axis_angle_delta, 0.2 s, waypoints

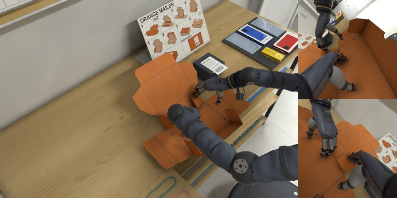R 537 -95 902, 18 3 -98, 97 18 19, 84, tips 15 -3 124, 21 97 126, 4 96 126, -13 97 121, -27 94 107. L 555 55 866, 0 -2 -100, 19 98 -2, 85, tips 15 4 124, 21 -96 125, 4 -97 125, -12 -97 122, -28 -97 106. Base. Camera 407 742 1855, 29 -58 -76, -89 -45 0

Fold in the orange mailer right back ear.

right position: 0.9 0.3 -1.0; rotation: 0.23 -0.96 0.16 1.3; gripper: 8.4; thumb: 0.0 0.0 0.0; index: 0.0 0.1 0.0; middle: 0.0 0.0 -0.1; ring: 0.0 0.0 0.0; little: -0.1 0.2 -0.1
left position: 0.0 0.2 -1.0; rotation: -0.62 0.64 -0.45 0.7; gripper: 7.0; thumb: -0.5 -1.1 0.2; index: 0.0 0.0 0.0; middle: 0.0 0.5 0.0; ring: 0.0 0.0 0.0; little: 0.0 0.0 0.0
base: 0.0 0.0 0.0
